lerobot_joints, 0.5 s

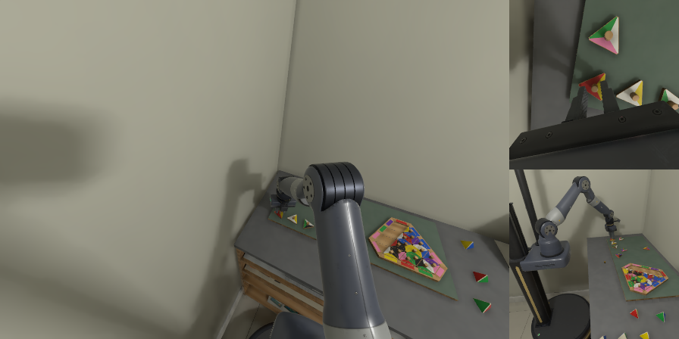R joints -33 58 72 -1 40 5, 539 306 46, 15 8 -99, 48 -88 0, 24. Torso joints 584. Base. Camera 17 192 768, 68 33 -66, 44 -90 0
{"j1.pos": -32.9, "j2.pos": 58.1, "j3.pos": 72.1, "j4.pos": -1.3, "j5.pos": 40.3, "j6.pos": 5.1, "grip.pos": 22, "t1.pos": 584.2, "forward.pos": 0.0, "left.pos": 0.0, "turn_left.pos": 0.0}

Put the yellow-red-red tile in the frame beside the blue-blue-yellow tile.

{"j1.pos": -32.8, "j2.pos": 59.3, "j3.pos": 71.7, "j4.pos": -1.4, "j5.pos": 39.6, "j6.pos": 5.1, "grip.pos": 0, "t1.pos": 584.3, "forward.pos": 0.0, "left.pos": 0.0, "turn_left.pos": 0.0}
